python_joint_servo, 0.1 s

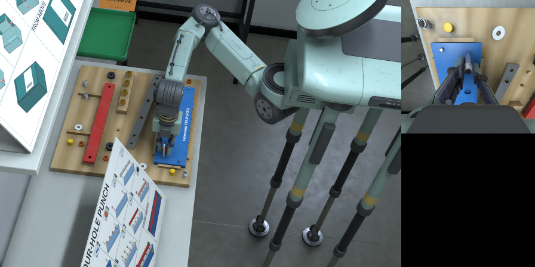R joints 47 101 -76 131 107 -92 -5, 555 124 878, 1 2 -100, 100 1 1, 17. Torso joints 598. Base. Camera 483 1234 2311, -2 -64 -77, -99 -9 10
arm.servo_j([0.824, 1.762, -1.325, 2.283, 1.864, -1.611, -0.086])
arm.gripper.move(0.017)
torso.move(0.598)
base.move(0.000, 0.000, 0.000)

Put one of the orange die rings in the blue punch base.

arm.gripper.move(0.031)
